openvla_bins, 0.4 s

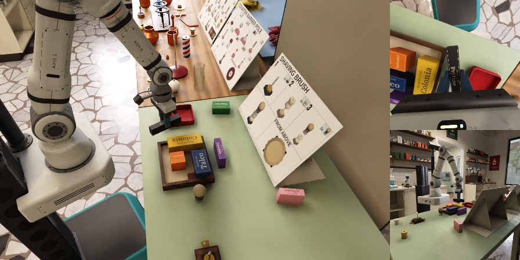R -113 -29 1040, 1 71 71, -56 -59 59, 23. Base. Camera 1565, -1 -71 -71

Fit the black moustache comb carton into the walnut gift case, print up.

130 137 89 127 59 59 0 128 128 128
